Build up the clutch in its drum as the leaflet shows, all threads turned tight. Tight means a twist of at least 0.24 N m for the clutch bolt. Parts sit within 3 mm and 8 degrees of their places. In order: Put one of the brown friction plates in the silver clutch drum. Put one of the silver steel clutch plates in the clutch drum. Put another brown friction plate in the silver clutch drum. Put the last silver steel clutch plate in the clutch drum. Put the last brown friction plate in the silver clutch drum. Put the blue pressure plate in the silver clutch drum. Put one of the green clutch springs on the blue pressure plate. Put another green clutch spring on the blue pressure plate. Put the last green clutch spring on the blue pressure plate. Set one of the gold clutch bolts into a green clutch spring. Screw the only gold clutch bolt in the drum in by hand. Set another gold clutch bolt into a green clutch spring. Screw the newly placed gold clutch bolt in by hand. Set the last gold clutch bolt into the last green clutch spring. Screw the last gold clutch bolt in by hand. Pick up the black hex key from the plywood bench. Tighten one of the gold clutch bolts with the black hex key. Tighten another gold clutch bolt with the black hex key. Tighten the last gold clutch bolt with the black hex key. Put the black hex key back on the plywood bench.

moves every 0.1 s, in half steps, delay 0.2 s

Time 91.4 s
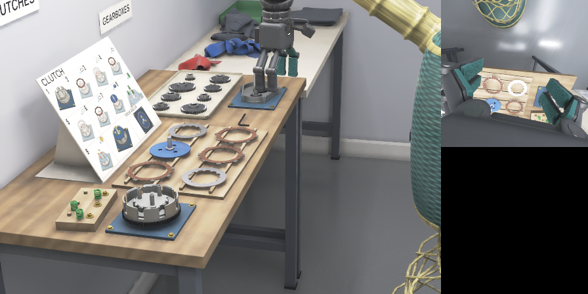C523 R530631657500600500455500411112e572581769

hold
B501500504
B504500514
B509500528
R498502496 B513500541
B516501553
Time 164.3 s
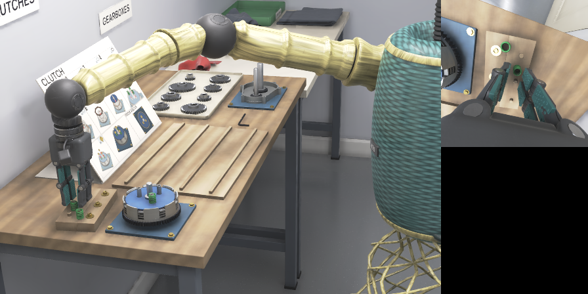C523 R414683624500600500404500527027e493616714

hold
hold
hold
hold
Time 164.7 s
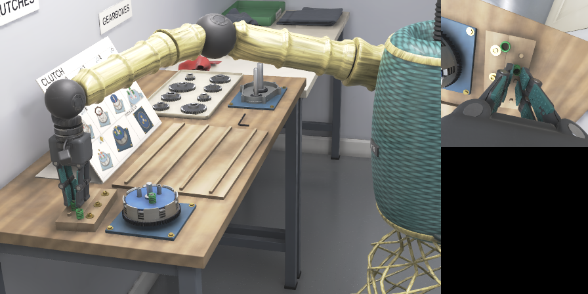C523 R413683624500600500404500527016e493616714

hold
R500488500
R500476500
R503466500
R503462500
R510466500
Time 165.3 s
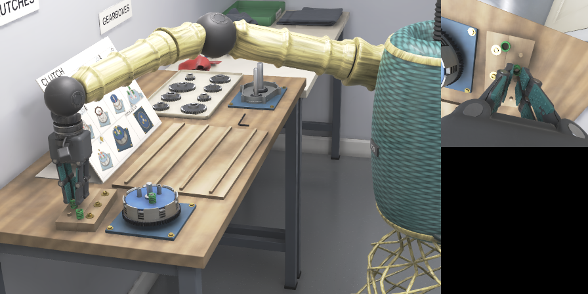C523 R413681624500600500404500527015e493615714

R526474499
R554470500e512456534
R580458499e517442547
R598450498
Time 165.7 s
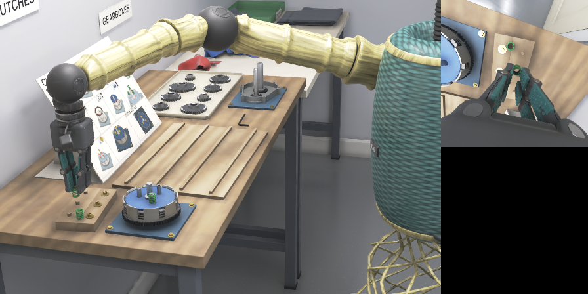C523 R416674624500600500404500527015e494611716

R606454498
R608464498
R608474498
R601492497
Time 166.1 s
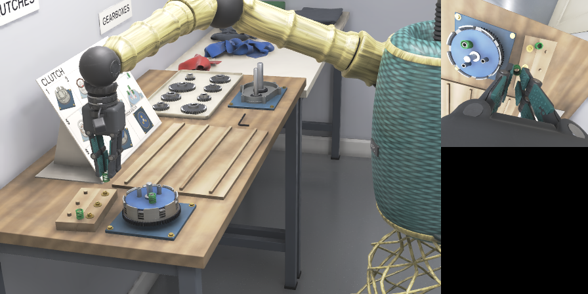C523 R436665624499600500404499527015e499598727

R588508498
R561516498
R536514499
R516508499
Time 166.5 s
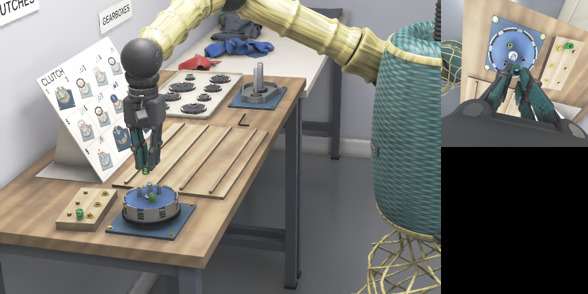C523 R457662624499600500404499527015e502590736

hold
hold
hold
R500506500
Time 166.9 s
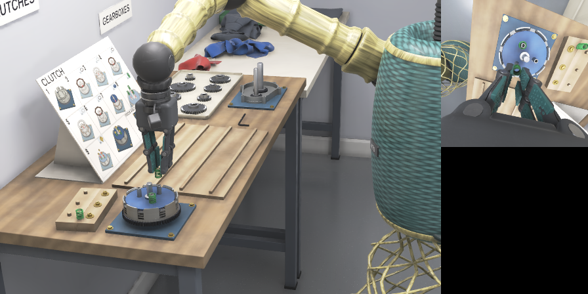C523 R462664624500600500404500527015e503590737

R500514500
R500520500
R501522498
R503522500
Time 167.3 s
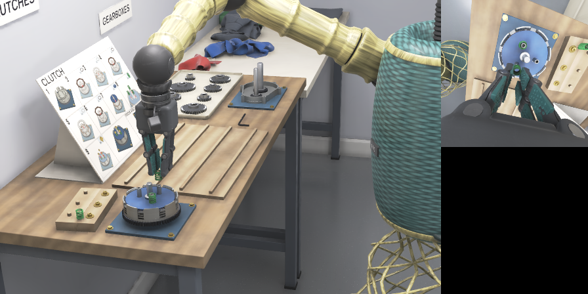C523 R462666624500600500404500527015e502590737

R502522501
R500522500
R501524498
R500518500
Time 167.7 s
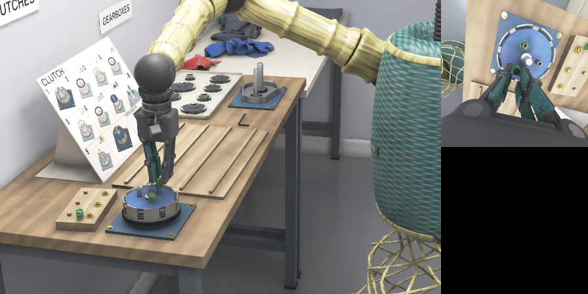C523 R462671624500600500404500527016e501592737

R500510500
R500504500
R501502498500500500510
R501500498500500500506
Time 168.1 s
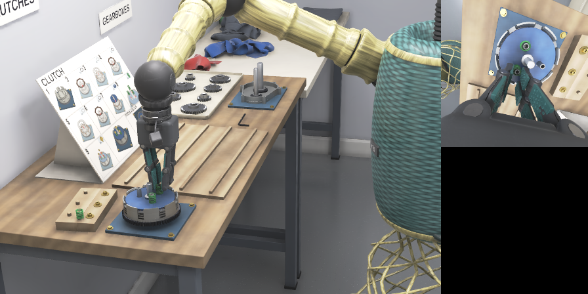C523 R462675624500600500404500527015e501594737

R500500500
hold
hold
hold
R501488498
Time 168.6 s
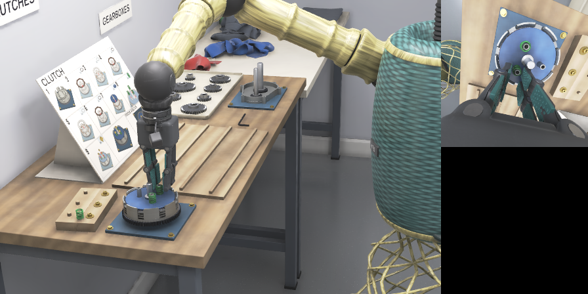C523 R462675624500600500404500527022e501594737

R501474498
R502462501
R497460500500500500505
R487468498500494500500
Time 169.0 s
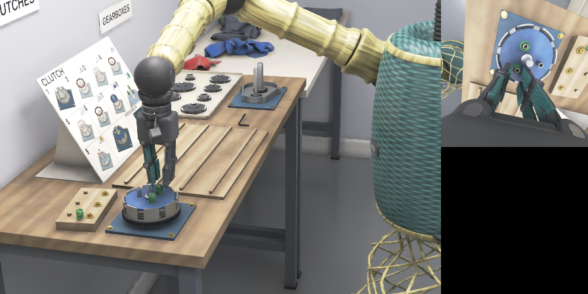C523 R462671624500600500404500527022e501593737

R472480494500484500500
R441486489500468500500
R412490485500454500500
R395506480502444501500
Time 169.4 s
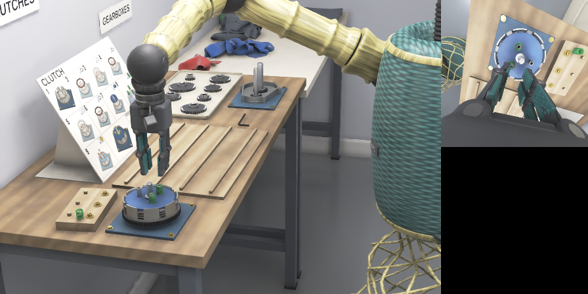C523 R458665623500600500402500518027e502592736

R391522479502440501500
R391536482502440501500
R393544483500442503500
R405544484500446503500
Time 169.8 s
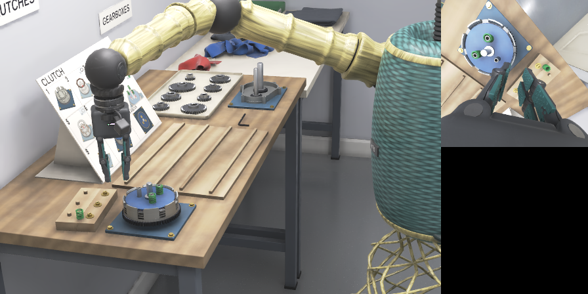C523 R435667619501600500403501476027e497602725

R422538485500454503500
R446530490500466503500
R469522495500480503500
R487510498500490503500
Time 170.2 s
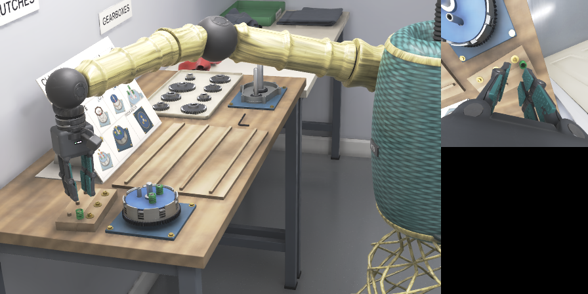C523 R416676616501600500418501443027e494616709

hold
R501500498499500502500
hold
R501502498
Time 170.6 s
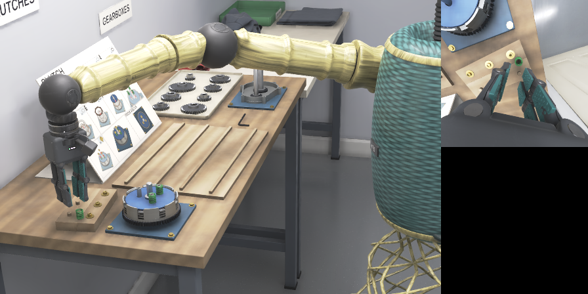C523 R413678615500600501422501437027e493620705

R504506495
R507510490
R508518489
R508524489
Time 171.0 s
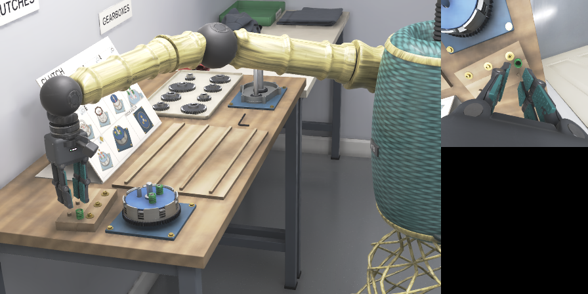C523 R414679615500600500422500437027e493620705

R505522494
R501512498
R500504500
hold
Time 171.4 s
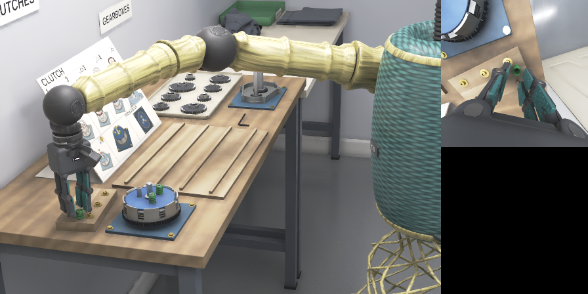C523 R415683613500600500422500437027e493622705

R501500498500500500473
hold
hold
hold
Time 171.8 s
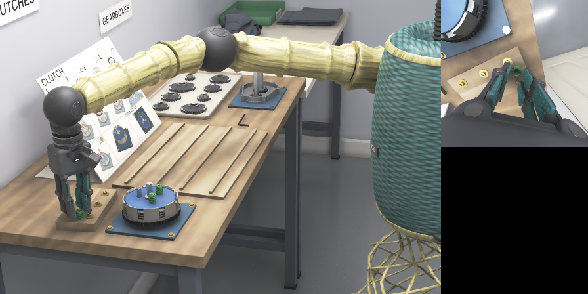C523 R415684613500600500422500437019e493622705

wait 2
R500484500
R502468501
R510466503
R524472505
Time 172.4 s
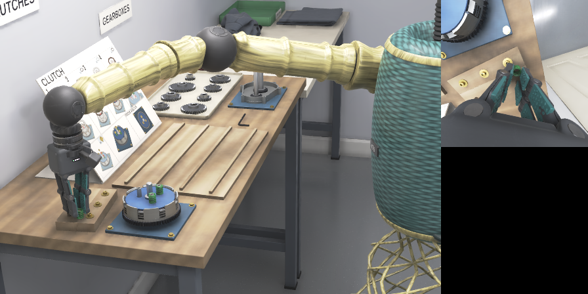C523 R415683613500600500422500437015e493622705

R547466510
R570452517
R585444520
R592448520
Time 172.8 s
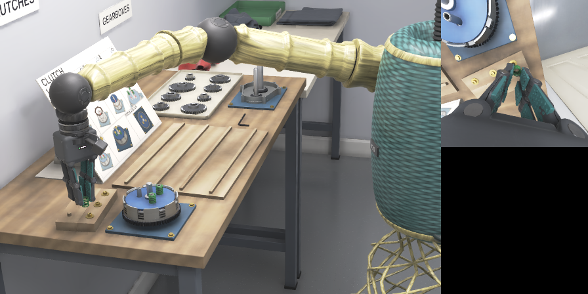C523 R420675614499600500422500437015e494616710

R589466518
R580482516
R558494513
R534500508
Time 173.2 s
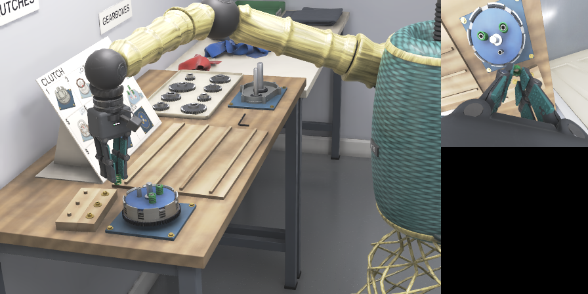C523 R439665619499600500422499437015e496605726

R515504503
R504502501
hold
hold
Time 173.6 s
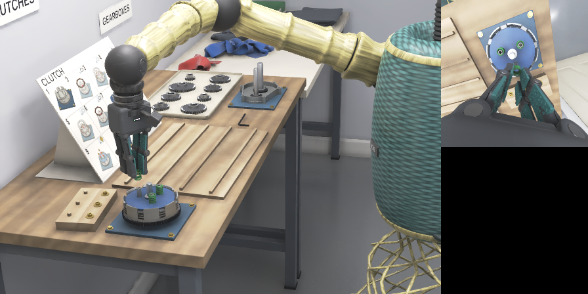C523 R448664621500600500422500437015e497603731

R500506500
R500512500
R500518500
R500522500
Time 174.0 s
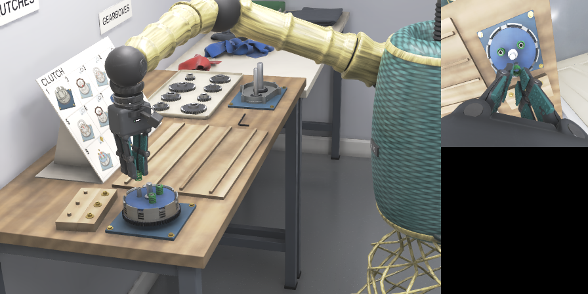C523 R448665621500600500422500437015e497603731

R500524500
R500522500
R500520500
R501520498
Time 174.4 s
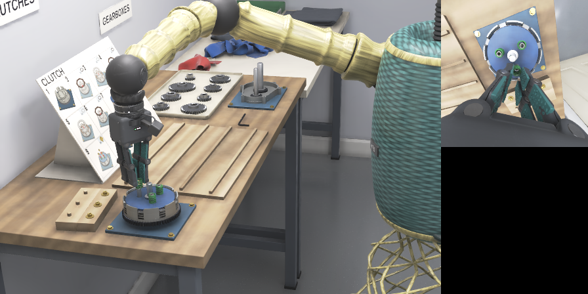C523 R448670621500600500422500437015e496605731

R501516498
R500510500
R500504500
R500502500500500500510
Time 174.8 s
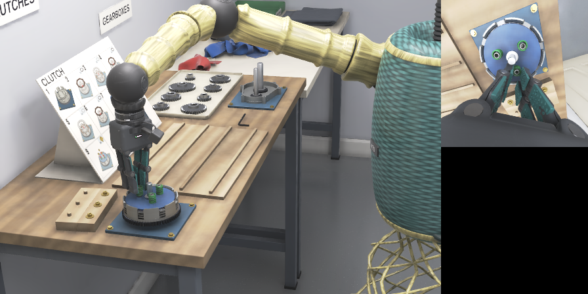C523 R448674621500600500422500437015e495607731

R501500498500500500506
hold
hold
hold
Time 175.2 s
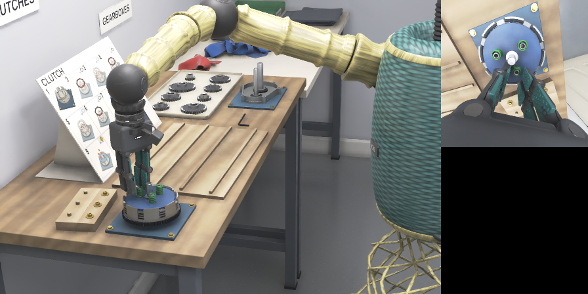C523 R448675621500600500422500437021e495607731

hold
R502488501
R502474501
R500462500
R498460499
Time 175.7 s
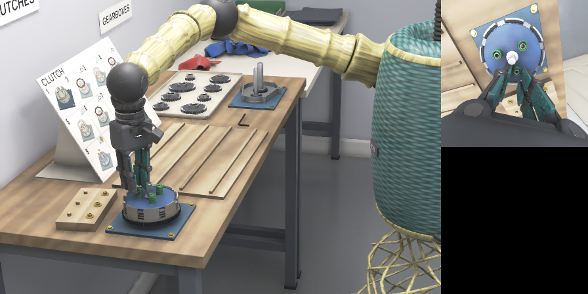C523 R448674621500600500422500437021e495607732

R488472499
R474492498500502500500
R450508498500504500500
R428516494500506500500
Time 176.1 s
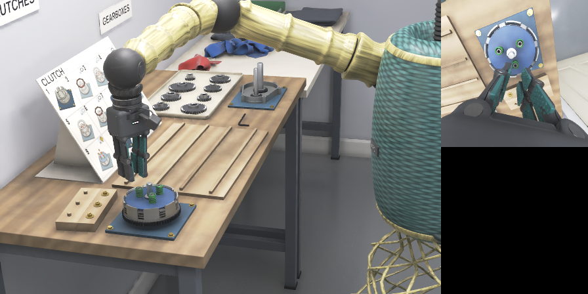C523 R446666621500600500422500438022e496604731

R419528492500506500500
R418538494502506501500
R426542495500506503500
R439538495500506503500
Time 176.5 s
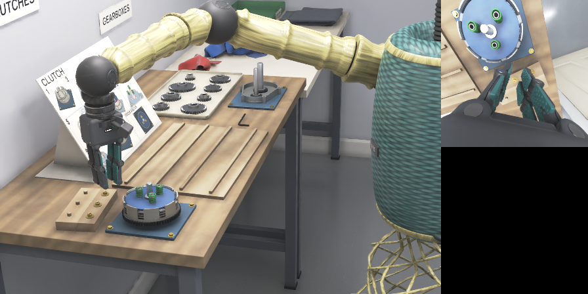C523 R431671619501600500419501441022e494609723

R458528496
R475518497499502502500
R490508500499502502500
hold
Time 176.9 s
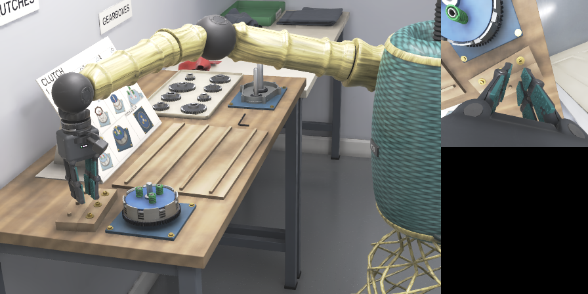C523 R419678618501600501417501444022e493617714

hold
hold
R502502494
R504508491
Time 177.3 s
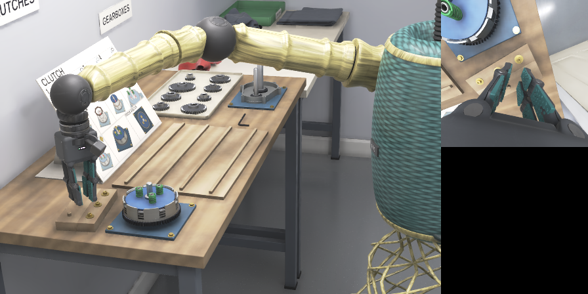C523 R418679618500600500417500444022e493618713

R508516489
R508522489
R506524492
R502524497
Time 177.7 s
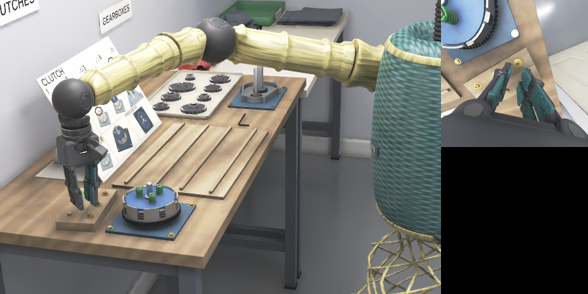C523 R419681616500600500417500444022e493618712

R500516500
R500508500
hold
R501500498500500500478
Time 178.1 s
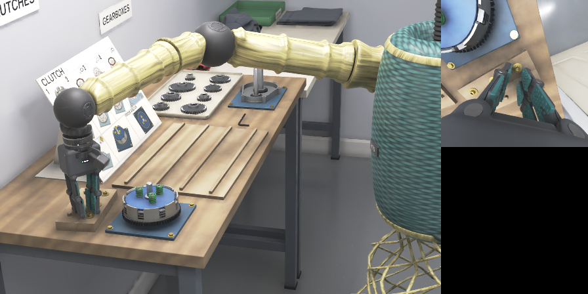C523 R420686616500600500417500444021e492621712

R500500500
hold
hold
hold
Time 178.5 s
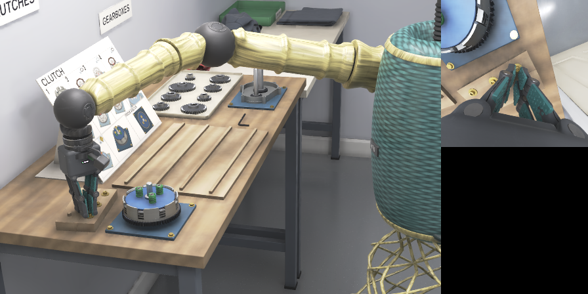C523 R420686616500600500417500444009e492621712

hold
R503490500
R503478500
R500466500
R500464500500498500500
R506472499500488500500
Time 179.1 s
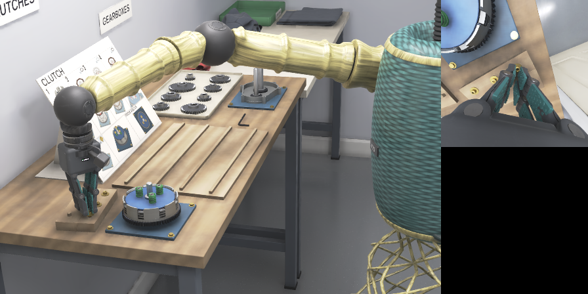C523 R420684616500600500417500444008e492620712

R510480500500476500500
R520478500500454500500
R531470498500432500500
R540462497500420500500
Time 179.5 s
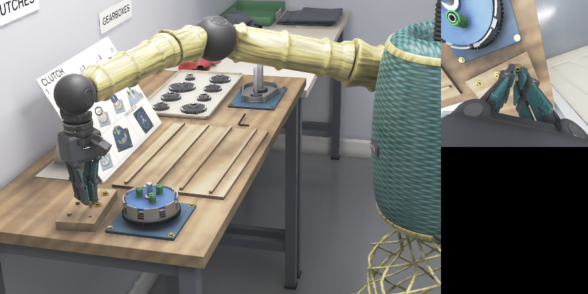C523 R421677616500600500423500437008e493617713

R542462496501414498500e506478519
R542464496501412498500
R545468496501412498500
R551476498500412500500
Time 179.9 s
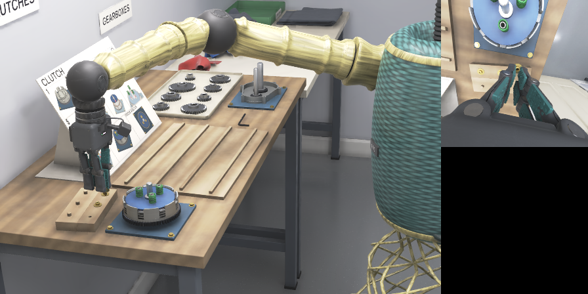C523 R429670615500600500470500405008e493613718

R552486496500414500500
R551492495501422498500
R544496495501434498500
R530500497500452500500
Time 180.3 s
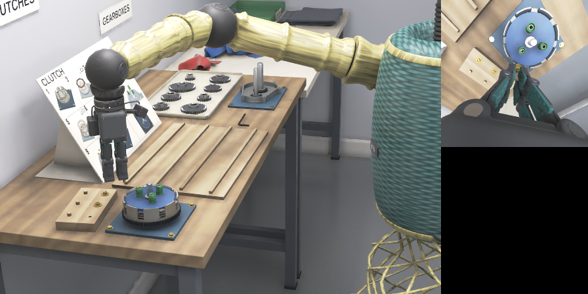C523 R440665615499600500536500407008e494611723

R518502499500470500500
R507502500501486498500
hold
hold
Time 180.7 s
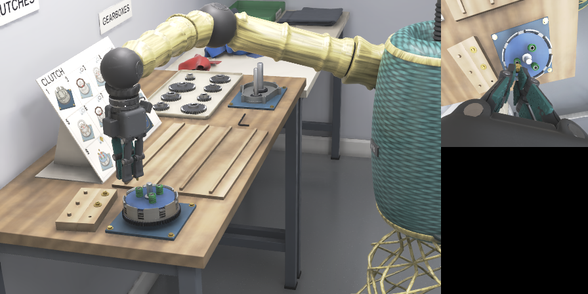C523 R447664614500600500568500427008e493612726

hold
R501506498
R500514500
R500520500
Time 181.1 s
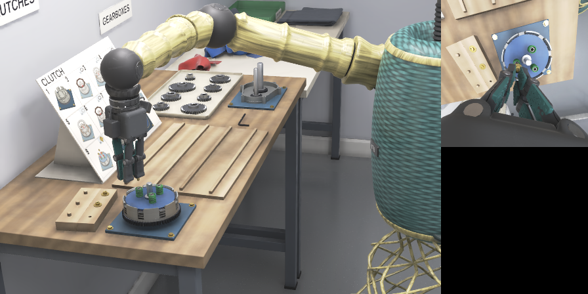C523 R447665614500600500569500428008e493612726

R500522500
R500520500
R500514500
R500510500
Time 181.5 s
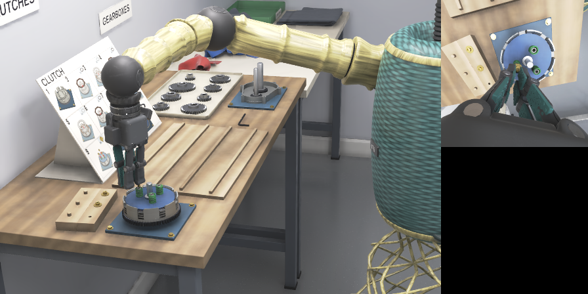C523 R447669614500600500569500428008e493614726

R500506500
hold
hold
R496500505499544502500
